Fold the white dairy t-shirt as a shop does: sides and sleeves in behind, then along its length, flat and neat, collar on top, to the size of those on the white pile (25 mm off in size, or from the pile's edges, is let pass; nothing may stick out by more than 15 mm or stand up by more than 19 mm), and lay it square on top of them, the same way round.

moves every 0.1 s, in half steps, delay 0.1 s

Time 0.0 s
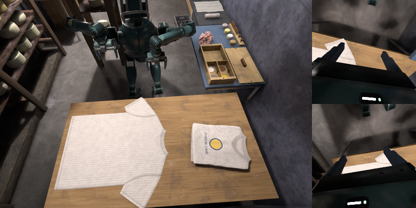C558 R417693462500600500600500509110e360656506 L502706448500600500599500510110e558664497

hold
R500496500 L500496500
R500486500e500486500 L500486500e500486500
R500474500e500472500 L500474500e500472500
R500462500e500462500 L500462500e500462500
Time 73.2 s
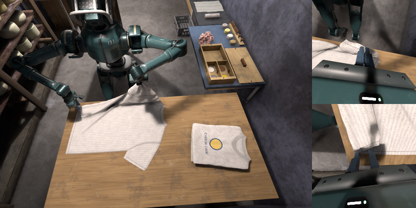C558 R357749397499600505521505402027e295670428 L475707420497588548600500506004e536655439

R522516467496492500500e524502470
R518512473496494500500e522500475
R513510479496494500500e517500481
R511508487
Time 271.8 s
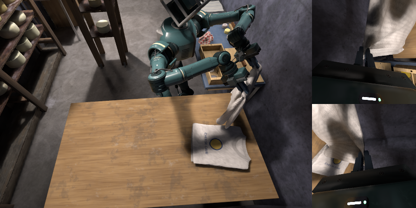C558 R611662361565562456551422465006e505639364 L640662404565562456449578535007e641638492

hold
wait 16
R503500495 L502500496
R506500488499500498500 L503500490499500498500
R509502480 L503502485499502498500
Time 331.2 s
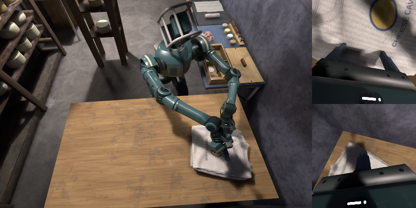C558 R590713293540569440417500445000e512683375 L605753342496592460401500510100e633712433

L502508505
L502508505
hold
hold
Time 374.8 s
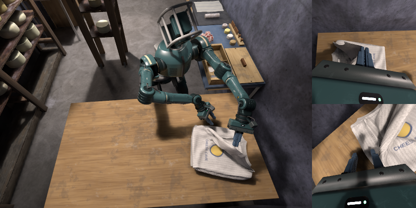C558 R592739359563570465451500413039e488676372 L603705310481566427403500525002e606688422

R537520467500506500500e540512500
R534520468500506500500e539510502
R534518468500506500500
R532516467500506500500
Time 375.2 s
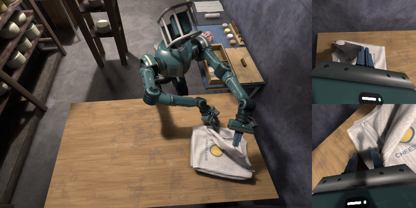C558 R599743353560570462447500415039e496679372 L603705310481566427403500525002e605688422

R526514470
R518510473500502500500
R514508476502502501500
R513508478502502501500
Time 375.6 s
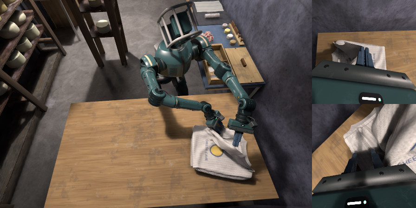C558 R605746346559571460444500417039e502683372 L603705310481566427403500525002e606688422

R513508478500502500500
R512508475500504500500
R514508476
R513508478
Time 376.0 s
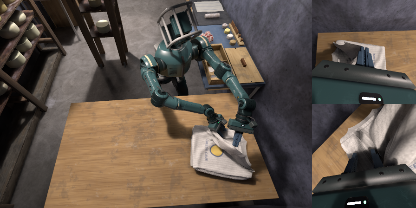C558 R608748340557571460442500418039e506685372 L603705310481566427403500525002e606688422

R507504486e512500504
Re505494503
hold
hold
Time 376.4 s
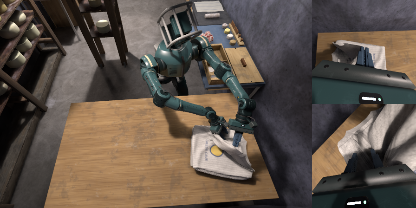C558 R610749337557571459442500418039e509686373 L603705310481566427403500525002e606688422

hold
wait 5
R500504500
R500508500
R500510500
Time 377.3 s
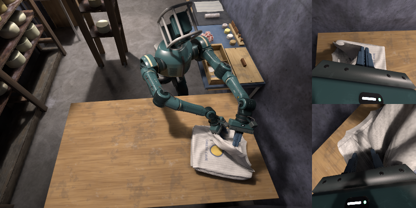C558 R609749337557571459442500419039e508686373 L603705310481566427403500525002e606688422

R500508500
R500508500
R500508500
R500508500
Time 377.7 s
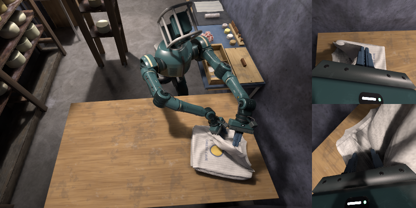C558 R609751337557571459442500419039e509687372 L603705310481566427403500525002e606688422

R500508500
R500508500
R500508500
hold
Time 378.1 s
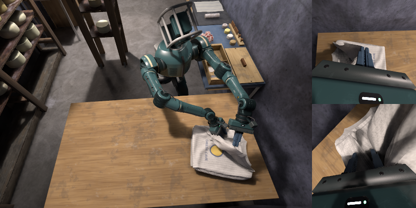C558 R609753337557571459442500419039e509688372 L603705310481566427403500525002e606688422

R500502500
R500502500500502500495
hold
hold
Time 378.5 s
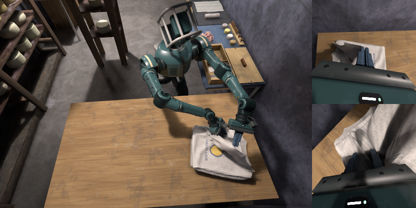C558 R609753337557571459441500419039e509689372 L603705310481566427403500525002e606688422

R502500501
hold
hold
R500502500500500500495
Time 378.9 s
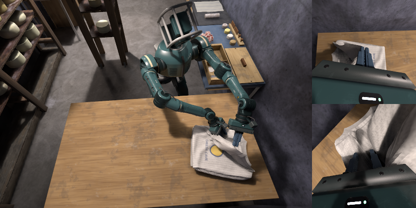C558 R610753338557571459441500419035e509689372 L603705310481566427403500525002e606688422

hold
hold
R500500500
R500500500499500502496
hold
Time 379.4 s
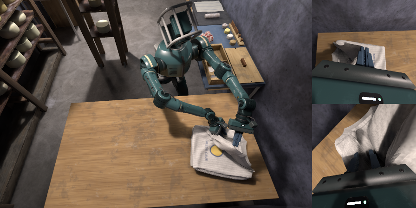C558 R610753338557571459441500419030e509689372 L603705310481566427403500525002e606688422

hold
hold
R502502501500500500495
hold
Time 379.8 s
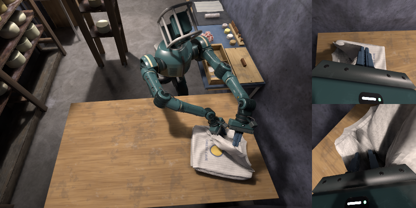C558 R610753338557571459441500419022e510689372 L603705310481566427403500525002e606688422

hold
R500500500
R500500500500500500496
hold
R500500500
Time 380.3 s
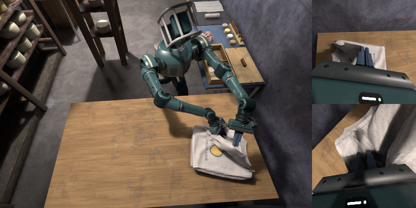C558 R610753338557571459441500419017e510689372 L603705310481566427403500525002e606688422

hold
R502502501500500500495
hold
hold
R499500502
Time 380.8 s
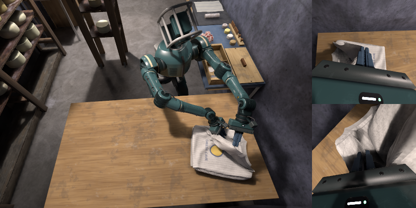C558 R610753338557571459441500419012e510689372 L603705310481566427403500525002e606688422

R499500502500500500494
R502500501500500500494
R502502501
hold
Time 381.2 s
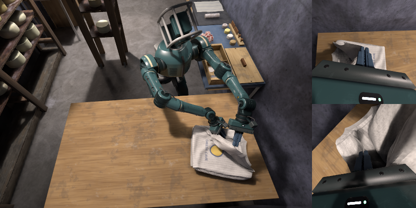C558 R610753338557571459441500419003e510689373 L603705310481566427403500525002e606688422

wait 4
R502498496500502500500
R501494494498504499500
R502492492498506499500
R500492491499506497500
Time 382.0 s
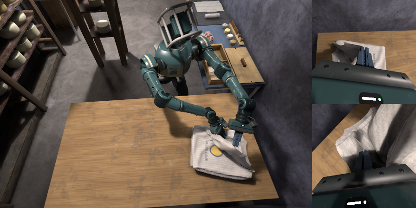C558 R610753338556571457440500420003e510689373 L603705310481566427403500525002e606688422

R500492491499506497500
R500492491498508499500
R502496492498510499500
R501498489497512496500
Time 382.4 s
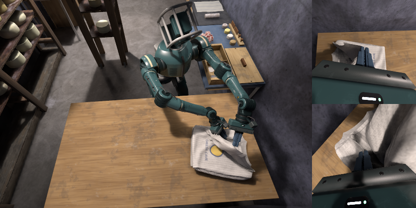C558 R610751336555570454436500424003e511688373 L603705310481566427403500525002e606688422

R498500486497514496500
R501500485497514496500
R500500487497514496500
R500500487496514498500
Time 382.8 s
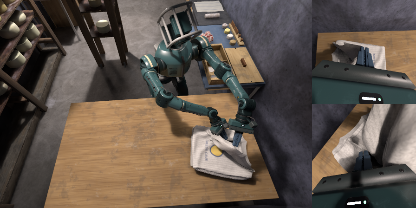C558 R610751333551567447428500430003e513689374 L603705310481566427403500525002e606688422

R501498485496514498500
R500500487497514496495
R499502488497512496500
R502502487496510498500
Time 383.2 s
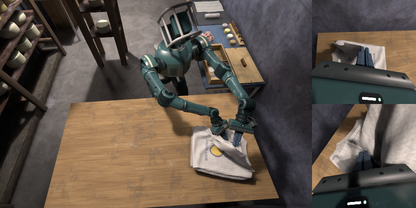C558 R610751330547565440421500438003e515690374 L603705310481566427403500525002e606688422

R502502487496510498500
R499502488498512499500
R499502488498512499500
R501502489496510498500
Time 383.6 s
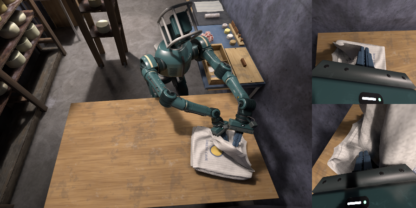C558 R610751327542563435416500445002e518691375 L603705310481566427403500525002e606688422

R502502492
hold
hold
hold
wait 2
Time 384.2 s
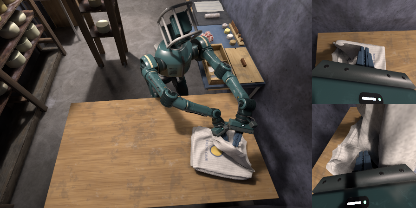C558 R611752326541562433415500448002e519692376 L603705310481566427403500525002e606688422

R499502502
R498504504
hold
R499504502500502500510
R499502502500502500508
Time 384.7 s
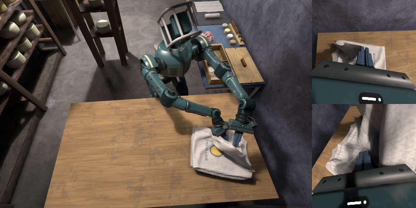C558 R610752326541562433415500448002e519692376 L603705310481566427403500525002e606688422

hold
R498500499
hold
hold
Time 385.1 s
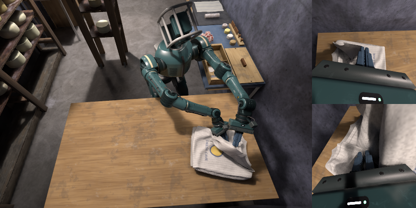C558 R610753327540562433414500448010e519693376 L603705310481566427403500525002e606688422

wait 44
R500500500500500500507
Re501492503
R498500499500500500511
hold
hold
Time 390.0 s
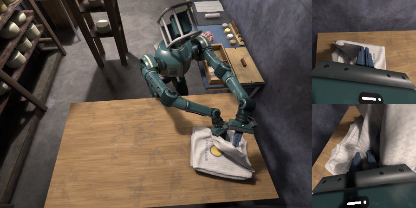C558 R610752327540562433414500448022e519692376 L603705310481566427403500525002e606688422

R499500497
R498498499
R499492506
R501482512
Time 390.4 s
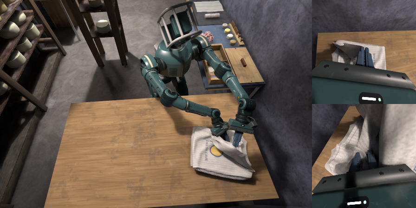C558 R610752327540562433414500448022e519692376 L603705310481566427403500525002e606688422

R502478514
R502480514500500500510
R502484523502506501500
R500486531502514501515
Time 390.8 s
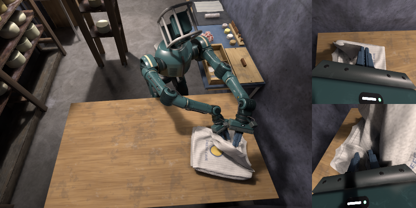C558 R610748330540562433414500449031e518689376 L603705310481566427403500525002e606688422

R502488537502518501500
R500488536502520501511
R500488536502518501500
R500488536502518501511
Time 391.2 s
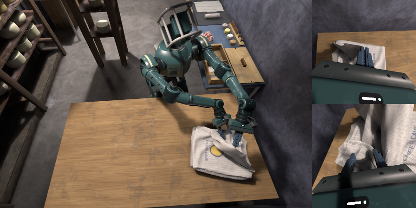C558 R610745337530563429408500461052e522686379 L603705310481566427403500525002e606688422

R500494536502522501500
R498500535502524501512
R498502535502524501500
R498502535504524500512
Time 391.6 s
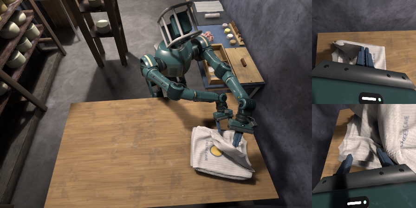C558 R610744345518564426403500476072e528685383 L603705310481566427403500525002e606688422

R498502535504524500500
R497502532502522501500
R497502519502514501500
R499500506
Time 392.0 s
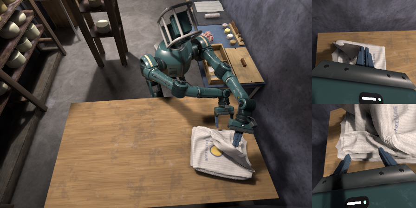C558 R610744352505566425400500493083e535687388 L603705310481566427403500525002e606688422

hold
hold
R501506489500504500500
R503512477500508500500
R504514473500510500500
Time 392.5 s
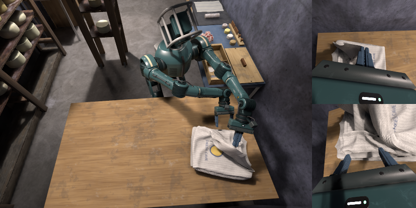C558 R610745352504566425400500495083e536687388 L603705310481566427403500525002e606688422

R504514475500510500500
R504514475498508499500
R503514477498508499500
R504514484
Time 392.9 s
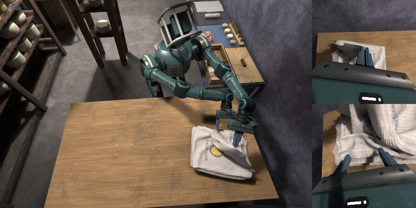C558 R610748346498566425400500503083e539692390 L603705310481566427403500525002e606688422

R502516492
R500516496
R500514496
R499512497
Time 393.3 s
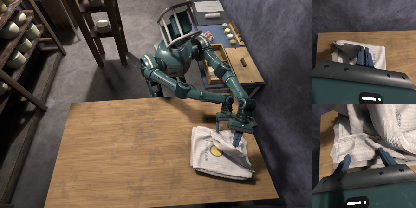C558 R611751343497566425400500505083e541695391 L603705310481566427403500525002e606688422

R500510500
R500508500
R500506500
hold
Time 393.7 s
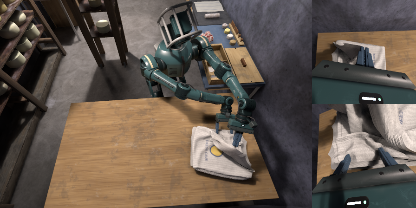C558 R611753343497566425400500505083e541696391 L603705310481566427403500525002e606688422

R500504500502500501500
hold
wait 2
R499504502
R500504504
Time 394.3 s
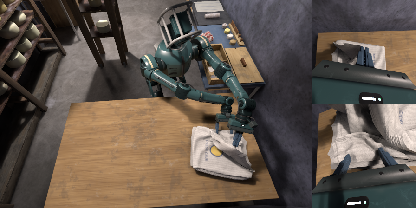C558 R611753343496566425400500505083e541697391 L603705310481566427403500525002e606688422

R499504506
R500504509
R500504509
R500502509
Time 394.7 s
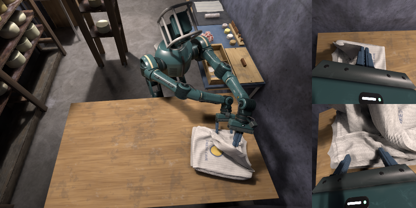C558 R611753344496566425400500505083e541696391 L603705310481566427403500525002e606688422

R500502509
R499502506
R499502506
R499502506
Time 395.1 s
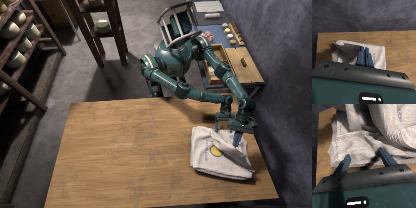C558 R610754345496566425400500505083e541696391 L603705310481566427403500525002e606688422

R500502504
hold
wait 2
R500502504
R499502506
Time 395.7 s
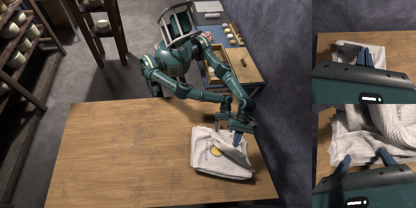C558 R610754346496566425400500505083e541696391 L603705310481566427403500525002e606688422

R499502506
R501502507
R501502507
R501502507
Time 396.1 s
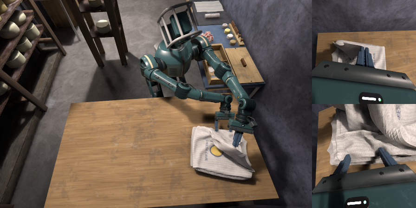C558 R610754347496566425400500505083e541696391 L603705310481566427403500525002e606688422

R499502506
R499502506
R500502504
hold
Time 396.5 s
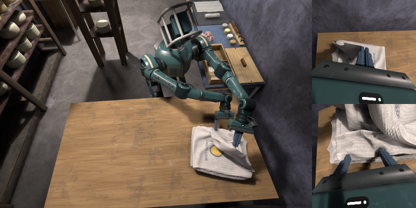C558 R610754349496566425400500504083e541695391 L603705310481566427403500525002e606688422

hold
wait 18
R501492503
R501482503
R499474502
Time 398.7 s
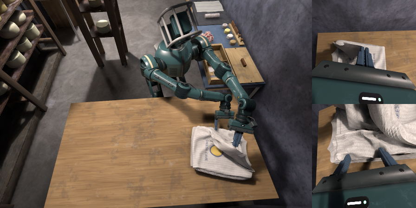C558 R610753349496566425400500504083e541695391 L603705310481566427403500525002e606688422

R497476501500500500491
R484482505502494501500e479472485
R467490513503488499486e460464469
R457490514504488500500e448462465
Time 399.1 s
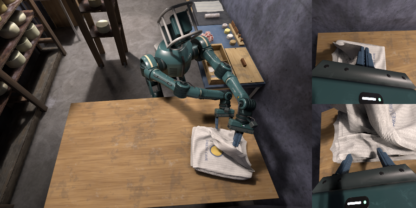C558 R608748350499567426400500501069e539691390 L603705310481566427403500525002e606688422

R457492514504488500491
R457492514504486500500
R457492514506486501491
R458492513506486501500
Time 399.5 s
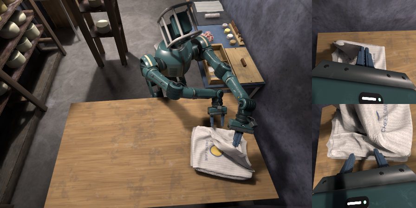C558 R598746354507569428400500491052e527683382 L603705310481566427403500525002e606688422

R458494513504488502491
R459496506504488502500
R459498497505488503491
R458498490506488501500
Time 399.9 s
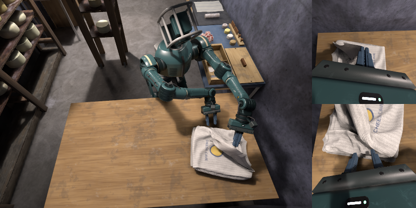C558 R589745356513572432402500481034e516679378 L603705310481566427403500525002e606688422

R458498490506488501492
R459500493505488503500
R459500493505488503491
R457498492504488502500e444490492
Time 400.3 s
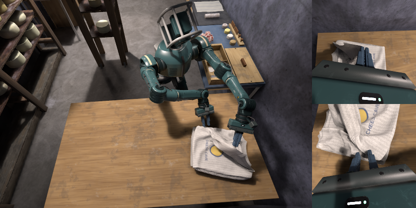C558 R580745354519575436404500472018e504678374 L603705310481566427403500525002e606688422

R462498492504488502500e445488495
R478500496504492502500
hold
L500500500
